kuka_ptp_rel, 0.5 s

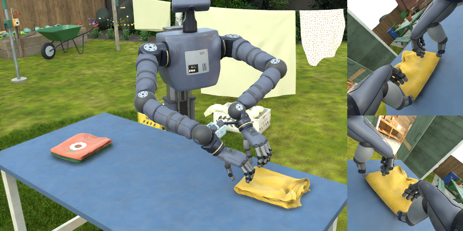R joints 65 26 -73 52 102 -42 -42, 702 -124 56, 6 18 -98, 64 75 18, 39, tips 15 20 124, 21 74 125, 4 73 125, -12 75 121, -28 77 109. L joints 81 9 -109 79 34 -69 98, 632 -10 56, 16 4 -99, -98 -11 -16, 39, tips 15 -20 124, 21 -74 125, 4 -74 125, -12 -75 122, -28 -77 109. Torso joints 707. Base. Camera 1762 -827 785, -86 36 -35, 40 91 -4

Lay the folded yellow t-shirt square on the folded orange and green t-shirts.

R: PTP_REL {A1 -1.65, A2 -1.52, A3 0.86, A4 -2.88, A5 0.39, A6 0.25, A7 -2.76}
R: GRIP(38.6)
L: PTP_REL {A1 -2.25, A2 -0.52, A3 -0.33, A4 -1.97, A5 -1.58, A6 1.42, A7 0.55}
L: GRIP(38.8)
